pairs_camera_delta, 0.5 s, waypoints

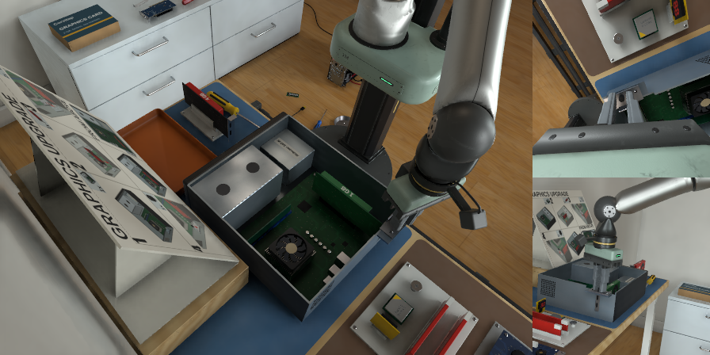R 237 73 685, -5 58 81, -90 33 -29, 16. Camera 693, 5 -58 -81

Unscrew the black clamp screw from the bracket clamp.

position x=+0 y=+0 z=+0 rotation rx=+0.6 ry=-7.3 rz=-10.1 grip=-16
